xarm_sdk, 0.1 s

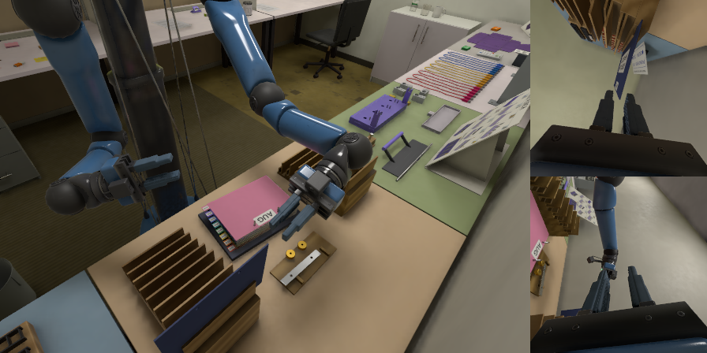R 421 -182 251, 51 82 24, -34 -6 94, 32. L 687 -116 247, 3 -96 -27, 99 7 -14, 20. Base. Camera 869 -364 656, -50 53 -68, 70 72 5
right.set_servo_cartesian([421.0, -181.7, 251.0, 75.8, 14.7, 144.3])
right.set_gripper_position(285)
left.set_servo_cartesian([686.9, -116.3, 247.3, -151.7, 72.3, 121.4])
left.set_gripper_position(179)
base.move(0.0, 0.0, 0.0)

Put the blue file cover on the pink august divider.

right.set_servo_cartesian([421.1, -181.8, 250.7, 75.9, 14.6, 144.3])
left.set_servo_cartesian([694.1, -123.1, 247.8, -164.5, 74.5, 106.6])
base.move(0.1, 0.1, 0.0)
